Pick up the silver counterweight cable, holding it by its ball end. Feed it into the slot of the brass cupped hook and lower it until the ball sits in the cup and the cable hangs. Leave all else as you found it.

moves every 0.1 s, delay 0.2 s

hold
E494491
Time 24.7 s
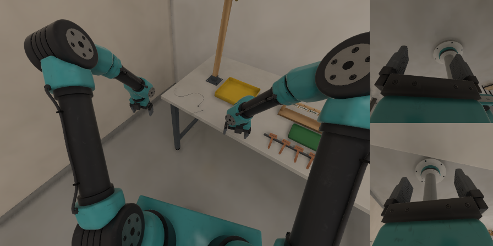C551 R567665365500600500597500474094 L439666407500600500597500474094 E515551

E480471
E467453
E465450
E476466
hold
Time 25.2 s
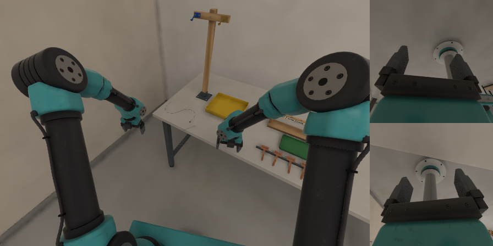C542 R552668369500600500599500485094 L420669397500600500599500485094 E508542

hold
hold
hold
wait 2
L507500502500502500460
L515499505500504500460
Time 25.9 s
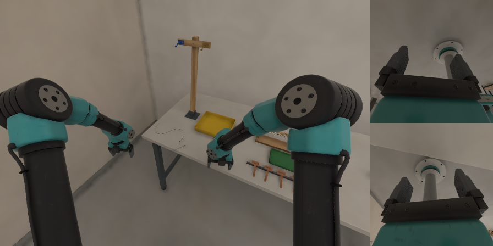C539 R546669371500600500599500489094 L413670393500600500599500489094 E506539

L525499508500506499460
L533499510501508499460
L542499513501510499460
L546498515501512499463
L547499515501513499500
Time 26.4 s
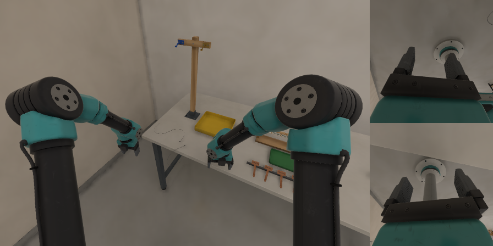C539 R546669371500600500599500489094 L429669397501600501597499476058 E506539

L548499515502513499500
L549500516502514499500
L547500515501514499500
L548500515501514498500
L548500516502515498500
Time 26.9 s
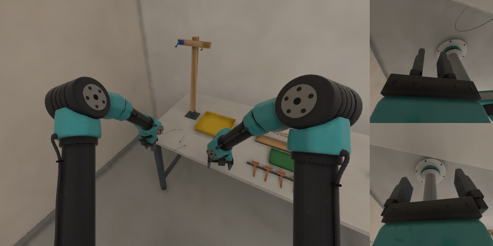C539 R546669371500600500599500489094 L455669406503600503588499452030 E506539

L548501515502515499500
L548502515502515498500
L548502515503516498500
L547503515503516498500
L546505515502516498500
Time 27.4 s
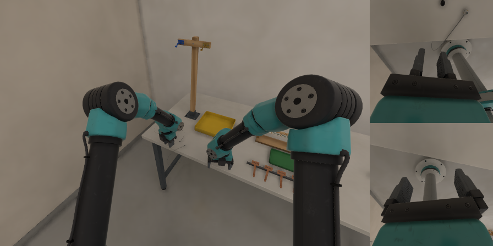C539 R546669371500600500599500489094 L482670414507600505570499428030 E506539

L543507514502516498500
L534507511502512498500
L524507508502508498500
L515506505501504499500
L508504502
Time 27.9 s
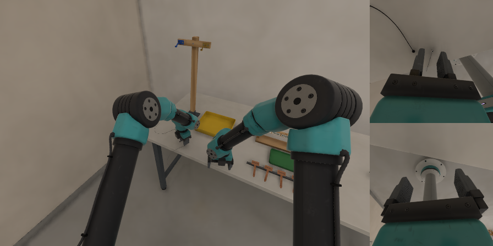C539 R546669371500600500599500489094 L503673421512599506550500413030 E506539

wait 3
L500500500
hold
hold
L500504500500500500485
L500508501
L500512501
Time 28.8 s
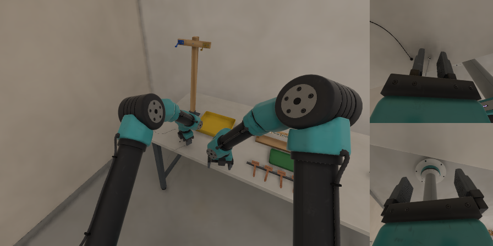C539 R546669371500600500599500489094 L505674422512599507549500413030 E506539

L500513501
L500512500
L501509500
L501505500
L500506500
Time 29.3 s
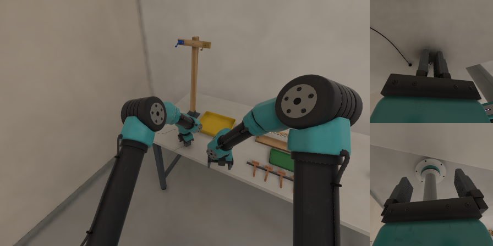C539 R546669371500600500599500489094 L505680422512599507549500413015 E506539

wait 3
L500504500
L499502499
L499501499
L499500499
hold
